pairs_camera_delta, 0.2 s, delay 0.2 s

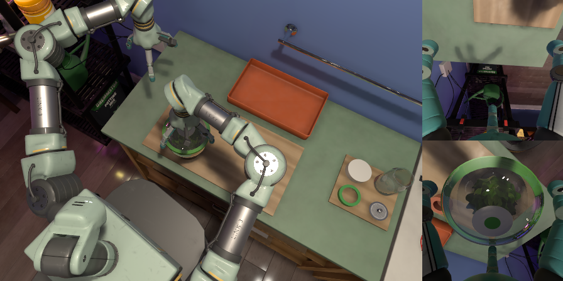R -82 -32 974, -3 38 93, -92 -37 12, 142, tips 0 -92 140, 79 45 141, -79 45 141. L -201 -287 1004, -3 38 93, 8 92 -37, 142, tips 0 91 141, 79 -45 141, -79 -45 142. Base. Camera 1070, 3 -38 -92

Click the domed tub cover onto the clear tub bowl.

R: position x=+27 y=-11 z=-65 thumb thumb_x=+0 thumb_y=+0 thumb_z=+0 index index_x=-1 index_y=+0 index_z=+0 middle middle_x=+1 middle_y=+0 middle_z=+0 | L: position x=+0 y=+0 z=+0 thumb thumb_x=+0 thumb_y=+0 thumb_z=+0 index index_x=+0 index_y=+0 index_z=+0 middle middle_x=+0 middle_y=+1 middle_z=+0 | base forward=+0 left=+0 turn_left=+0.0
